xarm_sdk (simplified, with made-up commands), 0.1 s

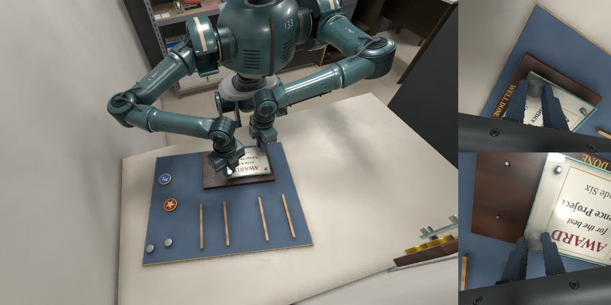R 389 -240 68, 0 0 -100, -33 95 0, 21. L 325 -96 68, 0 -1 -100, 99 11 0, 20. Base. Camera 757 -296 685, -58 10 -81, 28 96 -8
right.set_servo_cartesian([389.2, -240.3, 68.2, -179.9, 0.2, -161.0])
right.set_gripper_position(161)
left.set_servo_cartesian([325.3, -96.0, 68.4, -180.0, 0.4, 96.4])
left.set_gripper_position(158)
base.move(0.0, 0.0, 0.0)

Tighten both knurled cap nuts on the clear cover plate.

right.set_servo_cartesian([389.2, -240.3, 68.2, -179.9, 0.2, -187.9])
right.set_gripper_position(0)
left.set_servo_cartesian([325.4, -95.9, 67.5, -180.0, 0.3, 94.7])
left.set_gripper_position(0)
base.move(-0.2, 0.0, 0.0)
